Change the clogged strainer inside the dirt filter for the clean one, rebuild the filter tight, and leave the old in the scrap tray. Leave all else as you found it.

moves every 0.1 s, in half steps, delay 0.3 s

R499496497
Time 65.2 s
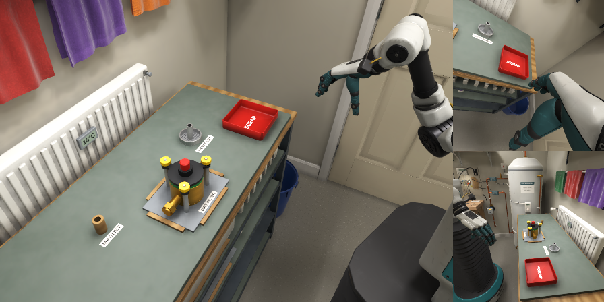C543 R575635445500600500434500575096t515488623i521606624m504606625r487607622l472604602e643645424

hold
Ri501500500r500489501l500498501
Ri502500500m501500500r500458494l502476507
Ri502500500m502500500r502437467l506446496
Rm502500500r503450448l507439468
Rl505462455
Rl501489465
Rl500500486
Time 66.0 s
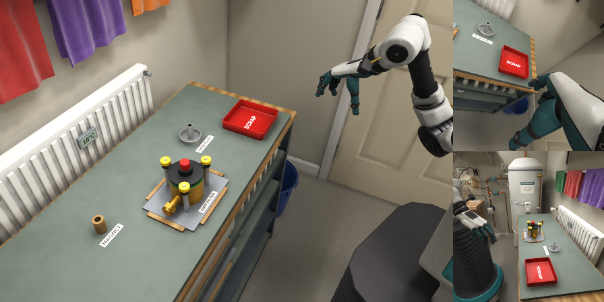C543 R575635445500600500434500575096t515488623i523605624m506606625r489543590l477549597e643645424

Rt500501500i500499500m500499500r500501495l500501494
Rt500512501i500485501m500488500
hold
Rt500514501i501487500m500488500
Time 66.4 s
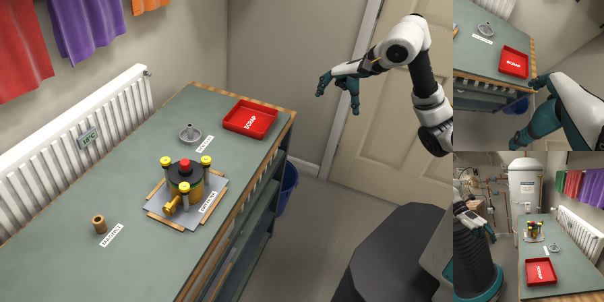C543 R575635445500600500434500575096t515488623i523605624m506606625r490539570l478538563e643645424

Rt500512500i501489500m500488500
Rt500513500i500488500m500488500
Rt500512500i500488500m500488500
Rt500511500i500495500m500489500
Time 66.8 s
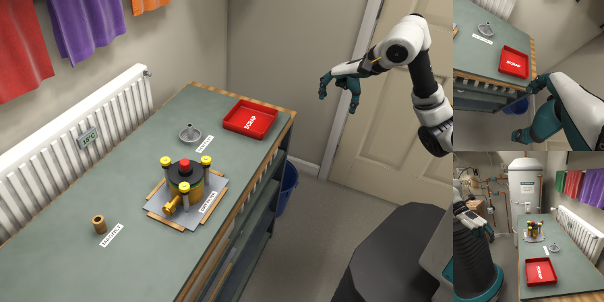C543 R575635445500600500434500575069t515504625i524587625m506590625r490540566l478539560e643645424

Rt500503500i500496500m500495500
Rt500502500m500496500
R498496495t500505499i500496499m500496499r500500499l500501499
R498494495t500502500i500499500m500498500
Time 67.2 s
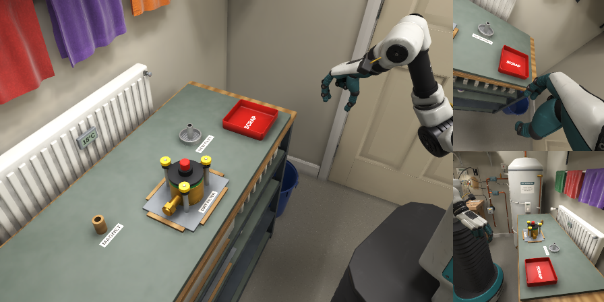C543 R575635445500600500434500575045t515517624i524577625m506577625r490540566l478539560e643645424

R498494495t501517497i499491499m500491498r500500499
Rt500499500i500501500m500501500r500500501l501500500
Ri500502500r500500501
hold
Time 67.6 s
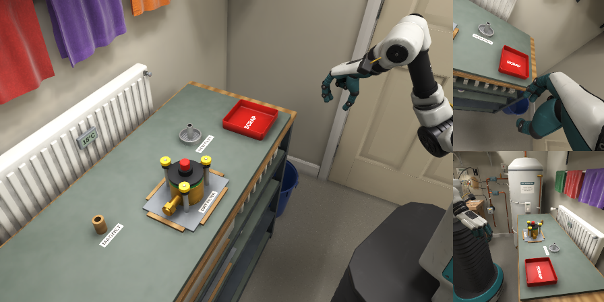C543 R575634445500600500434500575039t515520624i524574625m506574625r490540566l478539559e643645424

R499496497
R499488497
R500476496e507480499
R500462496502498501500e508464493
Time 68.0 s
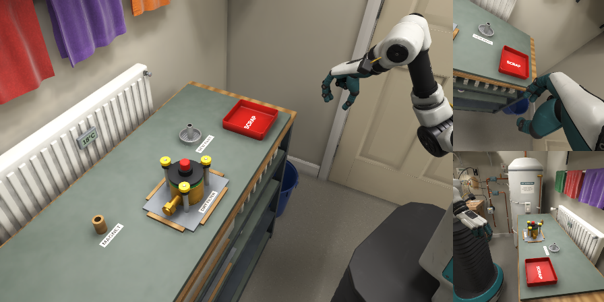C543 R575634444500600500434500575039t515520624i524574625m506574625r490540566l479539559e643645424

R500450496e508452493
R500442496e500450496
R499446497e500452496
R498450499e503454495
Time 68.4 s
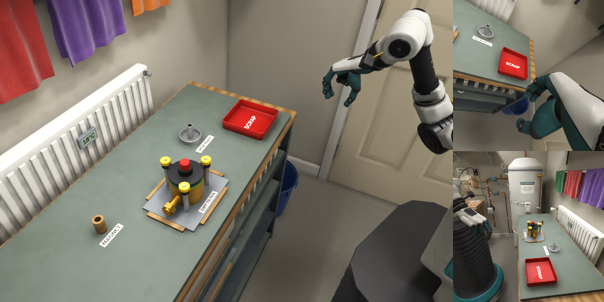C543 R575629444500600500434499575040t515519624i524574625m506575625r490540566l479539559e643639424

R499456497e504456493
R499458497e506458494
R499456497e506458494
R499458497e506458494
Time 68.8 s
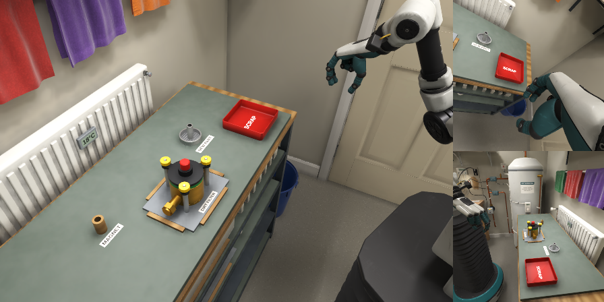C543 R575618444500600500433499575040t515519624i524574625m506575625r490540566l479539559e642630423

R499456497e505458496
R499460497e506460494
R497460496e506460494
R497458496e506458494
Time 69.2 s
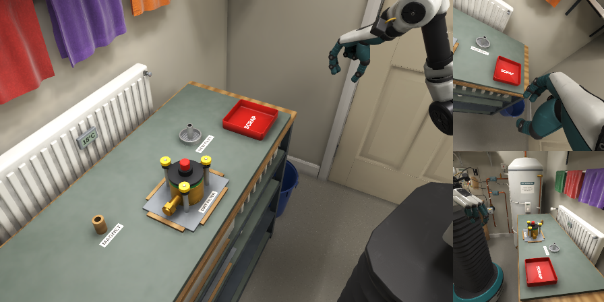C543 R575610444500600500433499575040t515519624i524574625m506575625r490540566l479539559e642622422

R499456497e506456497
R499460497e508458498
R500464496e509462496
R499470497e511464492
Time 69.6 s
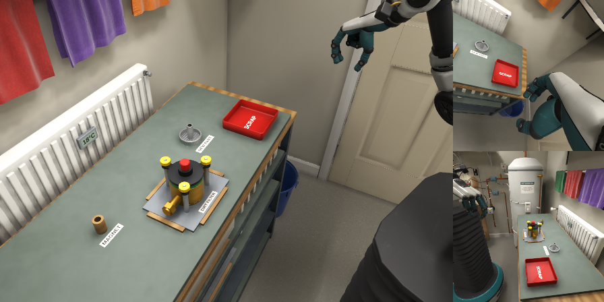C543 R575603444499600500433499575040t515519624i524574625m506575625r490540566l479539559e642614421

R499482497e512476495
hold
hold
hold
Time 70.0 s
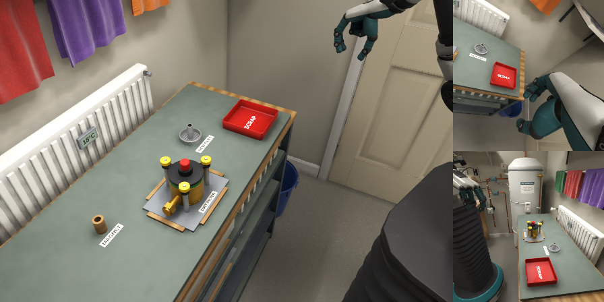C543 R575597445500600500433499575040t515519624i524574625m506575625r490540566l479539559e643607420

R499494497500500500500
hold
B500500502
B501502508
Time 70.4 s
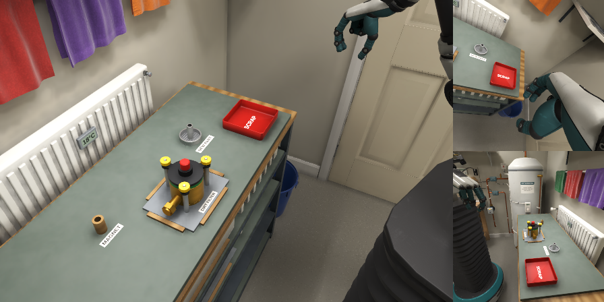C543 R575597445500600500433500575040t515519624i524574625m506575625r490540566l479539559e643608420

B502505519
B503507530
B503509541
B504512551
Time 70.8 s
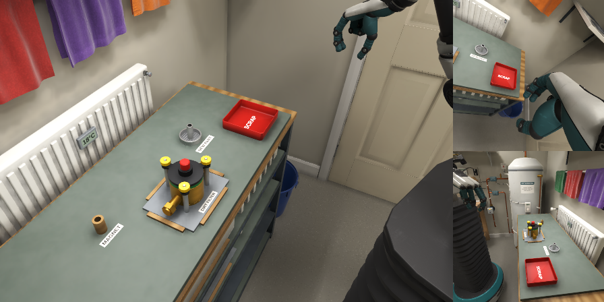C543 R573597444499600500432500574040t515519624i524574625m506575625r490540566l479539559e639608420

B505514559
B505516565
B506517571
B506518576
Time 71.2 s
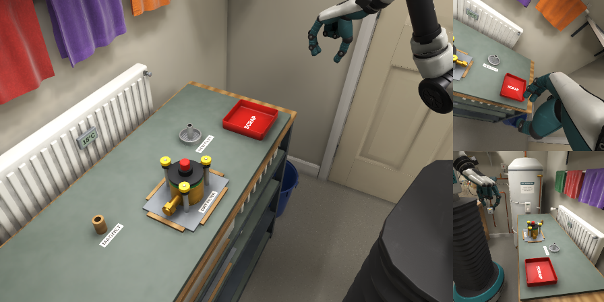C543 R549597434500600500421500562040t515519624i524574625m506575625r490540566l479539559e619608422

B506518577
B506518577
B506518577
B506518575
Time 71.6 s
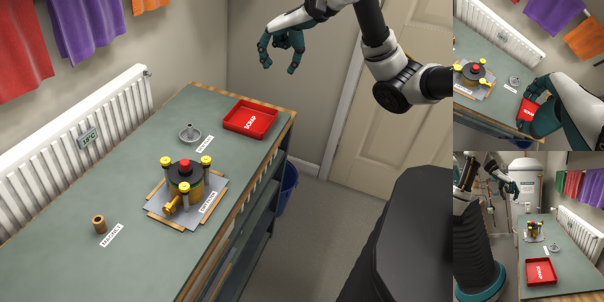C543 R517597415500600500410500543040t515519624i524574625m506575625r490540566l479539559e589608418

B505517570
B505515563
B504513555
B504511546
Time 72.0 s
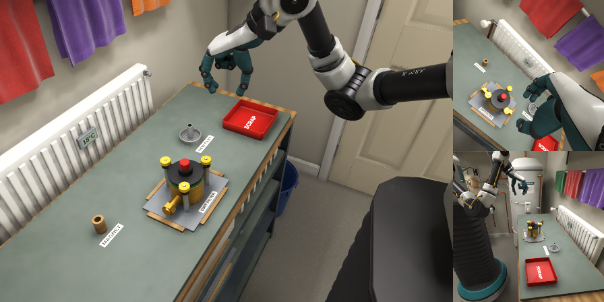C543 R494597392500600500403500524040t515519624i524574625m506575625r490540566l479539559e561608408

B503508536
B502505526
B501503515
hold
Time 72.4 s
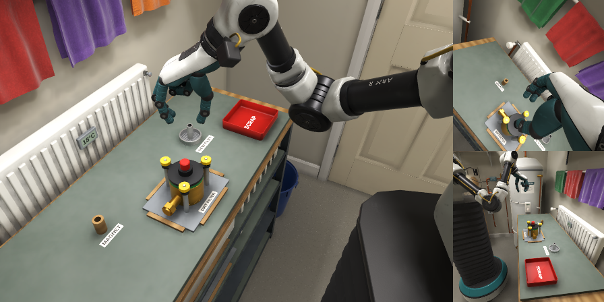C543 R479597370500600500400500508040t515519624i524574625m506575625r490540566l479539559e544607399

hold
B500500500
hold
R499498493498500499500
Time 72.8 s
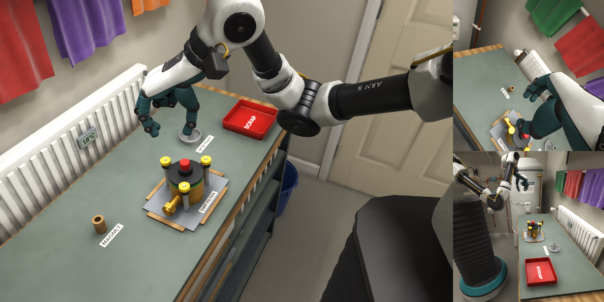C543 R477597365500600500400500504040t515519624i524574625m506575625r490540566l479539559e541607397

R501498489496500500500
R503500486493500501500
R505502482489498499500
R507502479487498499500
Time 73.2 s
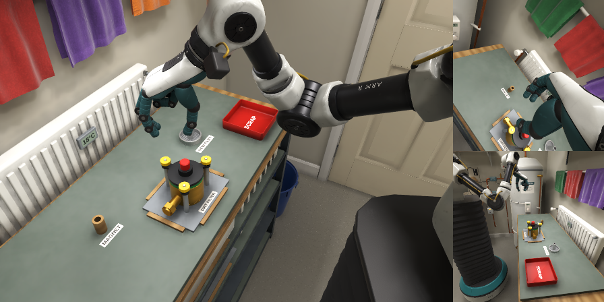C543 R476597365500600499400500504040t515519624i524574625m506575625r490540566l479539559e541608396

R507502474482498499500
R508502470480500498500
R508502465475500495500
R511502460471498495500
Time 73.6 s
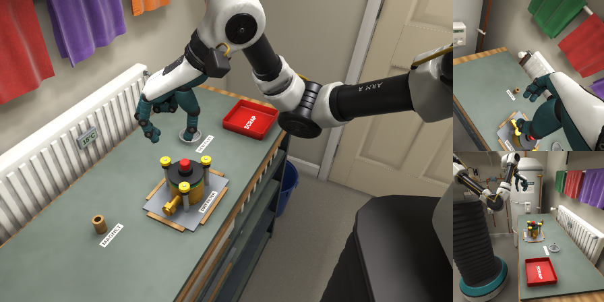C543 R477598361500599489400501503040t515519624i524574625m506575625r490540566l479539559e542609397

R514500458469498494500
R515498456465500492500
R517494452462500490500
R520490452457502487500
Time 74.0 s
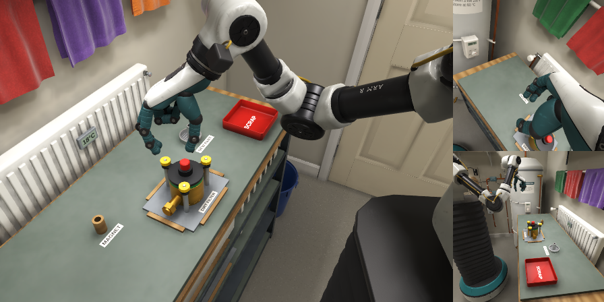C543 R479599353504596471400505502040t515519624i524574625m506575625r490540566l479539559e544610397

R523486451453502485500
R526482453451504482500
R528476454448504478500
R526468457444504473500
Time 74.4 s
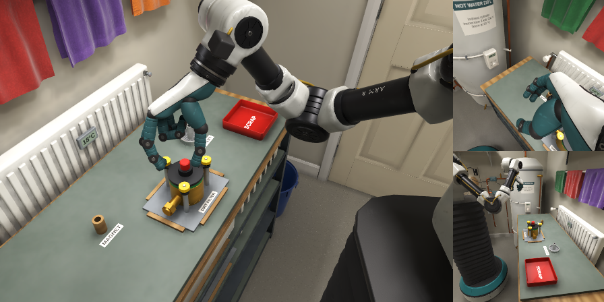C543 R483598344510585449401512500040t515519624i524574625m506575625r490540566l479539559e547612397

R526462462441506470500
R525456468437506465500
R525450475435508460500
R520444484434508454500
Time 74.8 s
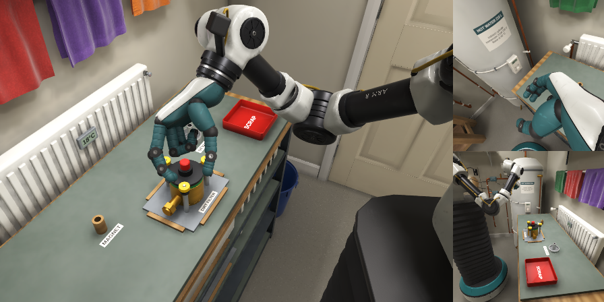C543 R488592335520559422404527496040t515519624i524574625m506575625r490540566l479539559e551615397

R515438494431508451500
R508436507429506447500
R503434520427506441500
R493436533426504436500
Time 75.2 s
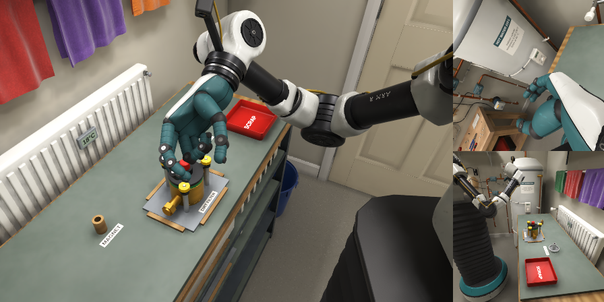C543 R493578330525506403417552481040t515519624i524574625m506575625r490540566l479539559e557617398

R484440546426502432500
R474446559423500428500
R466452573421498424500
R459462582417496422500
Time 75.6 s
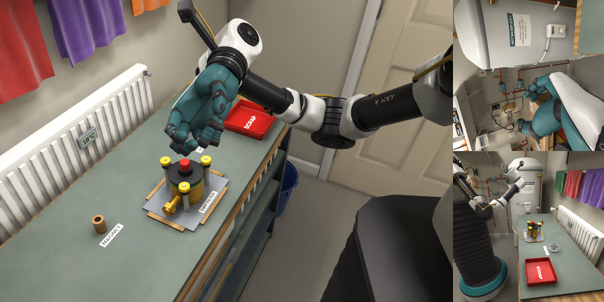C543 R492565336515457411439566457040t515519624i524574625m506575625r490540566l479539559e563619398

R451474592416494421500
R447488601412490419500
R442504605410486418500
R439520606406480418500
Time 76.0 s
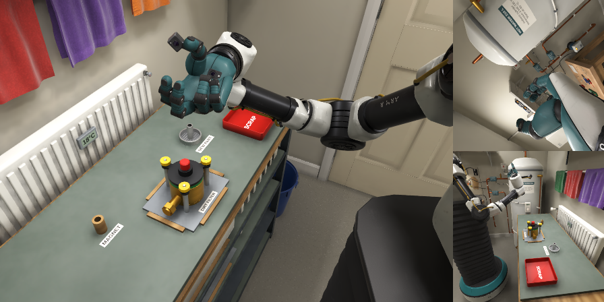C543 R482555355476416452479553418040t515519624i524574625m506575625r490540566l479539559e568621399

R440534604402476421500
R440548600398474421500
R444564593394470423500
R449576579391468428500
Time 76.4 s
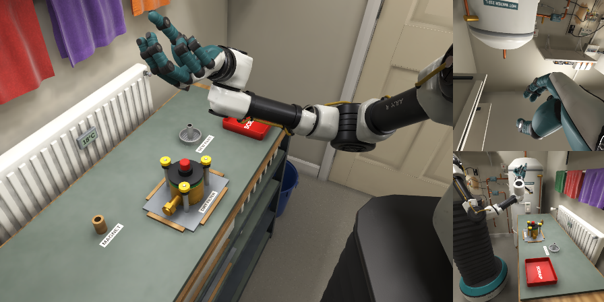C543 R468559378431427498506497400040t515519624i524574625m506575625r490540566l479539559e573622399

R454586566389466432500
R459592553389464436500
R466598541390464439500
R472602526389466441500
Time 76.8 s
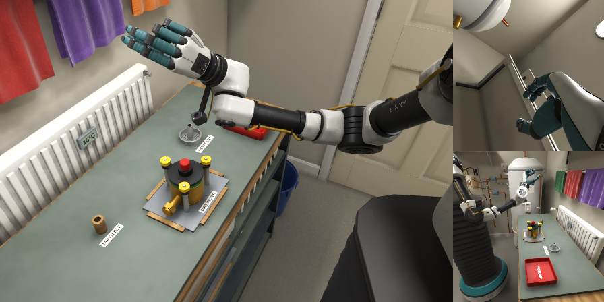C543 R457573394405471515508435424040t515519624i524574625m506575625r490540566l479539559e576624398

R477606512388468442500
R482606499390470443500
R486608488393472441500
R491602479403474440500
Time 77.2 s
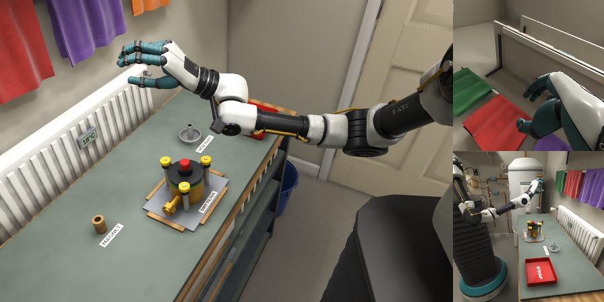C543 R451595402402518493482402489040t515519624i524574625m506575625r490540566l479539559e579625397

R498590471421478440500
R502574467446480445500
R509558468473482451500
R511542472495482456500
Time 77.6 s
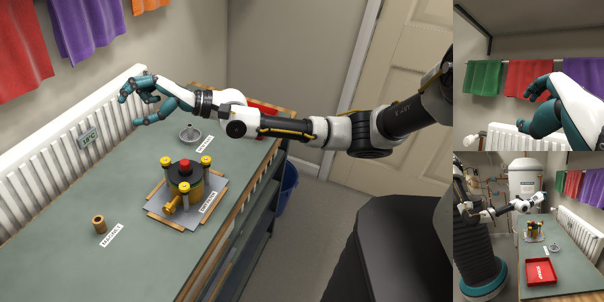C543 R449619397422539451439436547040t515519624i524574625m506575625r490540566l479539559e580625397

R516532479511482460500
R518526487523480467500
R521520496532478472500
R521514503537478475500
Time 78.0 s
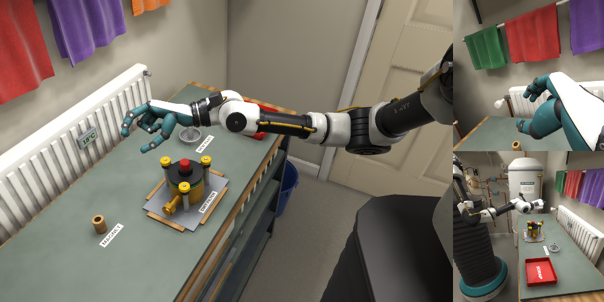C543 R452630391443555439418463543040t515519624i524574625m506575625r490540566l479539559e579623400

R525510509540478477500
R526506515541478479500
R526502519542478482500
R527500522542480482500
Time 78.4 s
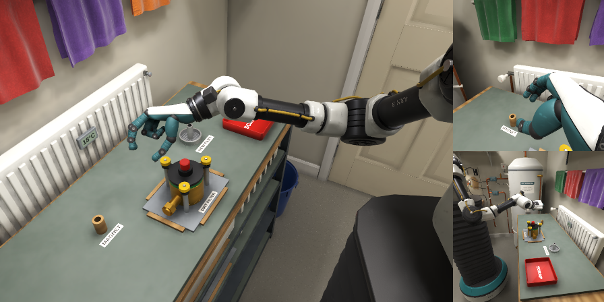C543 R457635392464577447407471523040t515519624i524574625m506575625r490540566l479539559e577619404

R528498524539480483500
R528496524534482484500
R525494525531484485500
R523492524528484486500
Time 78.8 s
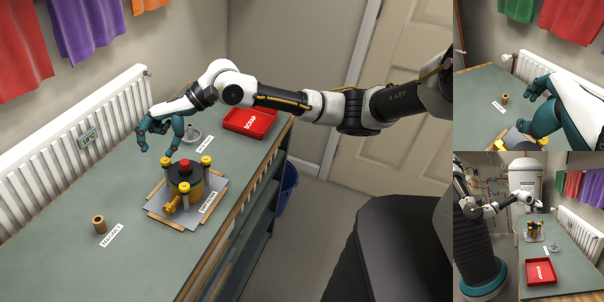C543 R462637397478591465403478505040t515519624i524574625m506575625r490540566l479539559e575615407

R521490523526486487500
R521492521522488489500
R520492518519490490500
R516492516516490491500
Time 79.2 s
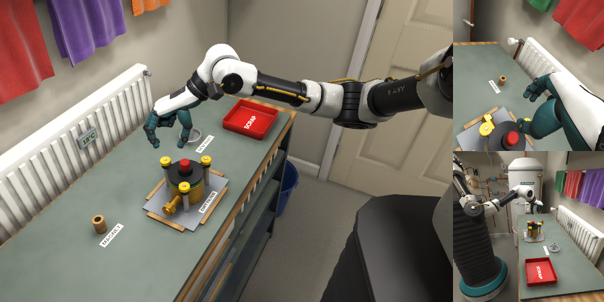C543 R467636403490598483401488490040t515519624i524574625m506575625r490540566l479539559e573612409

R514490512514492492500
R510492510512494495500
R508494507508496498500
R505496503504498497500
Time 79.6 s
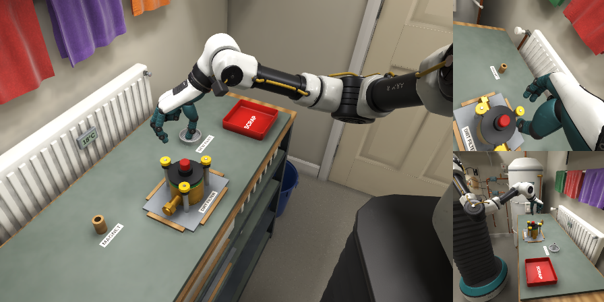C543 R471635407498600495402497482040t515519624i524574625m506575625r490540566l479539559e572611411

hold
hold
hold
hold
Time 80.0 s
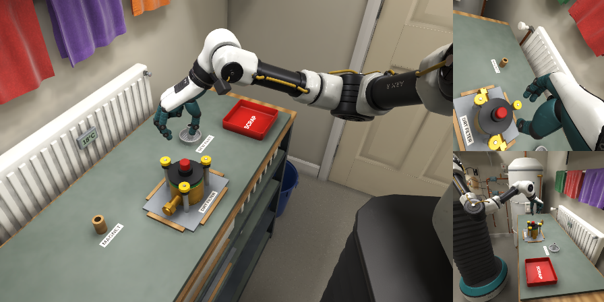C543 R473635409500600500402500479040t515519624i524574625m506575625r490540566l479539559e572610411

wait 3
R502504492502484501500
R505512487502464501500
R508524482500438500500
R510534478501424498500
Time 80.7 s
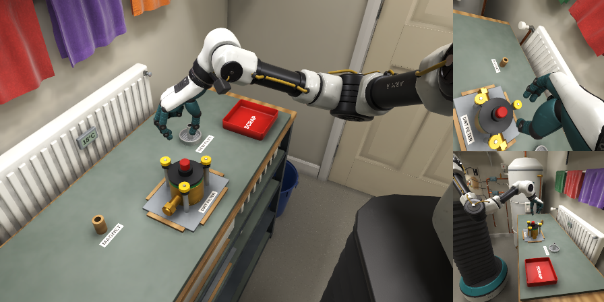C543 R473636408500600500404500473040t515519624i524574625m506575625r490540566l479539559e572610411

R508544477500428500500
R505550482500446500500
R503550490500470500500
R503546495
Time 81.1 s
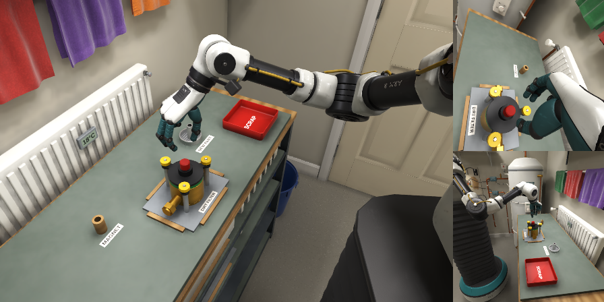C543 R474642405500600500423500436040t515519624i524574625m506575625r490540566l479539559e568611409

R504538497
R504532497
R503520499
R501510498
